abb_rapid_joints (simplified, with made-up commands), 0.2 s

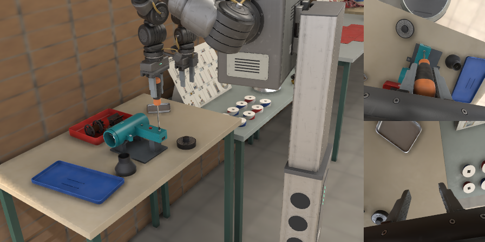R joints 89 44 -114 107 -66 -7 -18, 469 -321 151, 0 1 -100, -19 -98 0, 56. L joints 117 -5 -131 115 -42 10 -162, 414 38 248, -1 1 -100, 8 100 1, 29. Torso joints 885. Base. Camera -276 1201 791, 41 -80 -44, -90 -44 -4
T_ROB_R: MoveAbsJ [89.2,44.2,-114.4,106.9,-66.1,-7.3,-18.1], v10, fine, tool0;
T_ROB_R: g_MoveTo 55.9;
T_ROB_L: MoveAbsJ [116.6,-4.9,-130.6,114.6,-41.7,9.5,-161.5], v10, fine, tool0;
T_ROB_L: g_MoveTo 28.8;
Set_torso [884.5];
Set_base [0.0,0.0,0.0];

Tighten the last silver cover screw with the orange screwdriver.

T_ROB_R: MoveAbsJ [89.2,44.2,-114.3,106.9,-66.1,-7.2,-18.1], v10, fine, tool0;
T_ROB_L: MoveAbsJ [116.4,-5.0,-130.8,114.5,-41.6,9.2,-162.4], v10, fine, tool0;
T_ROB_L: g_MoveTo 0.2;
